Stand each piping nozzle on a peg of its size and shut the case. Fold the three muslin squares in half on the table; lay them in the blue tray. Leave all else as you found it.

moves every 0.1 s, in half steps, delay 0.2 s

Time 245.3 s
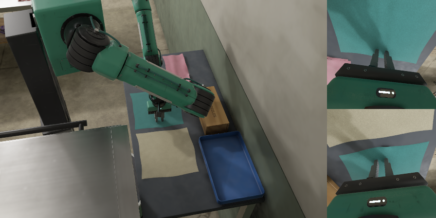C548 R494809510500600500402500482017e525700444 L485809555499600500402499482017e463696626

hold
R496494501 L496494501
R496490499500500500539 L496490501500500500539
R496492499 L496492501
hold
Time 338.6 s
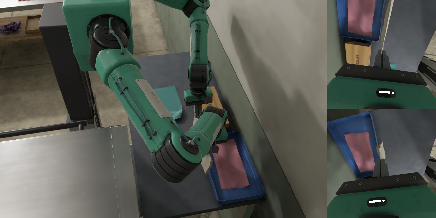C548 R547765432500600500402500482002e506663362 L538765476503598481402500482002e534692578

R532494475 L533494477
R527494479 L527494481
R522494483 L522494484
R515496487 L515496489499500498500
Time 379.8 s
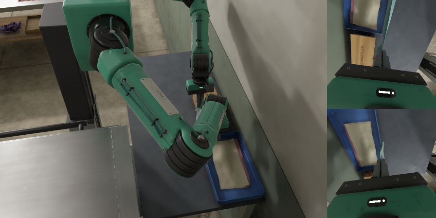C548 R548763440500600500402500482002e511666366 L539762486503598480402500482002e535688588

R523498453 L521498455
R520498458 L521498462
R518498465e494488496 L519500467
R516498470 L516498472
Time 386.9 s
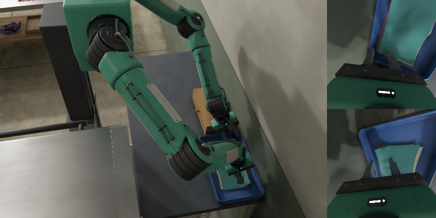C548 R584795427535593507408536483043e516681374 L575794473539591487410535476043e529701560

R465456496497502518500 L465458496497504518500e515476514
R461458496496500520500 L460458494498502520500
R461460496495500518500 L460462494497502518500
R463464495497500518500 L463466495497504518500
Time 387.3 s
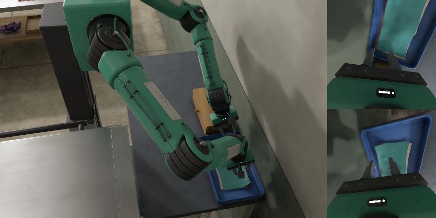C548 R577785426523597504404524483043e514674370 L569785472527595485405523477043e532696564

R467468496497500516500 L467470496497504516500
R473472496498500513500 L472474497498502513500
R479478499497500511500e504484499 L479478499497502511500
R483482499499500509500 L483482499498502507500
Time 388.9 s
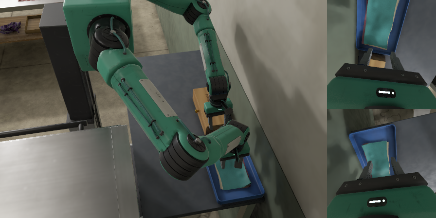C548 R563771424504600501402504482070e510666365 L554771471508598483402505481070e535692569

R451456511497500505500 L447456517506500506500
R445462518497502505508 L439462526506500506508
R444470522 L436472535506500504500
R445480526501500502508 L433482540505500503508
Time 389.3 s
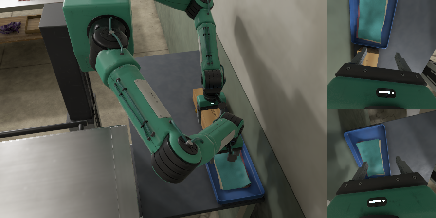C548 R554763426501600500402501482093e505663361 L545763474504599487402501481092e537687572

R446488528 L436488542505502503500
R448490529500500500505e500496500 L441490540505500503505
R455492525 L448492535505500503500
R463492522500500500504 L455494531504500501504e500494515
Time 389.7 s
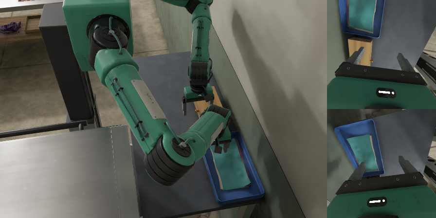C548 R541760432501600500402501482106e502662360 L530760484502600491402500482105e537686579

R468494517 L462494525
R475494514 L470494518503500501500
R480494511 L479496513
R488496508 L487498511
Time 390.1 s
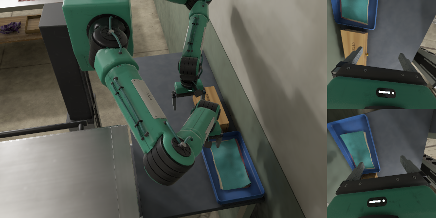C548 R536759435500600500402500483110e502662360 L523759488502600493402501482109e537686582

L492498507
R497498503
hold
hold
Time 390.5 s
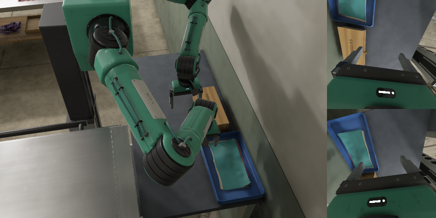C548 R535759436500600500402500482110e502662360 L522759489502600493402500482109e537686583

hold
hold
hold
hold
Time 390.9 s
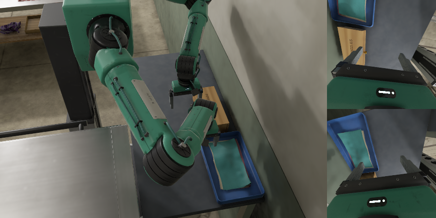C548 R534759436500600500402500482110e502662360 L522759489501600493402500482109e537686583

hold
hold
hold
hold
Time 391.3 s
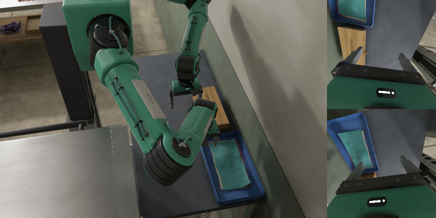C548 R534759436500600500402500482110e502662360 L522759489501600493402500482109e537686583

done
